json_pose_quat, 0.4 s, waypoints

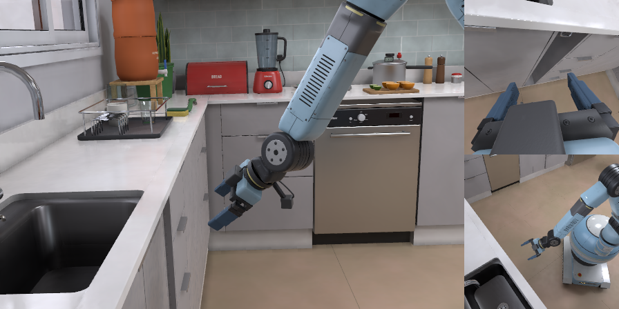R 428 -656 896, 17 -75 -64, -71 -55 44, 94. Camera 1144 132 1269, -68 -70 -23, -71 70 -3
{"arm": {"position": [0.428, -0.656, 0.896], "rotation": [0.352, 0.847, -0.321, 0.236], "gripper": 0.094}}

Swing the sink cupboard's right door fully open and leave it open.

{"arm": {"position": [0.480, -0.628, 0.861], "rotation": [0.510, 0.698, -0.403, 0.301]}}
